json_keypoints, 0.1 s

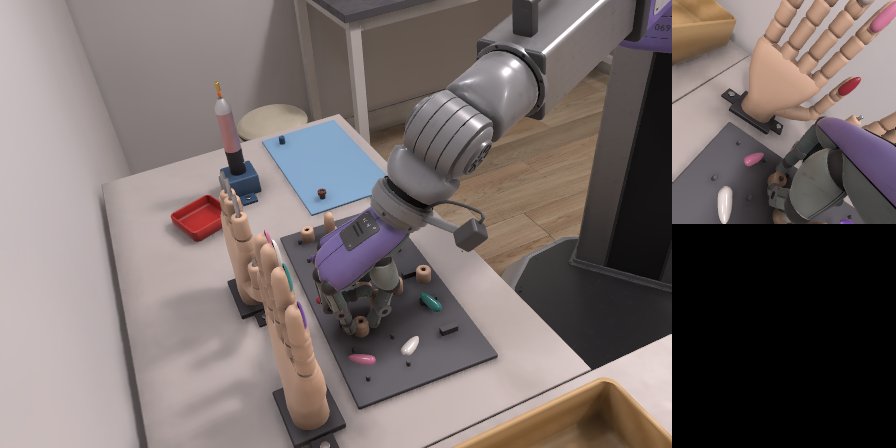R 760 -224 825, 0 0 -100, 73 -68 0, 0, tips 15 32 121, 16 59 122, 7 33 81, -8 30 73, -17 31 65. Base. Camera 1126 35 1312, -64 -47 -61, -52 85 -11
{"arm": {"points": [760.2, -223.3, 945.1, 752.6, -216.7, 825.1, 767.2, -230.3, 825.1], "thumb": [14.9, 31.8, 121.4], "index": [16.3, 58.5, 121.6], "middle": [6.5, 33.4, 81.2], "ring": [-8.3, 29.9, 73.3], "little": [-16.7, 30.9, 64.5]}, "base": [0.0, 0.0, 0.000]}

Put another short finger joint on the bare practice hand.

{"arm": {"points": [760.7, -223.5, 952.6, 753.0, -216.8, 832.6, 767.7, -230.5, 832.6], "thumb": [17.1, 47.0, 116.3], "index": [18.6, 43.6, 116.6], "middle": [6.5, 32.4, 77.3], "ring": [-8.3, 28.9, 69.3], "little": [-15.8, 29.8, 60.6]}, "base": [0.2, 0.1, 0.000]}
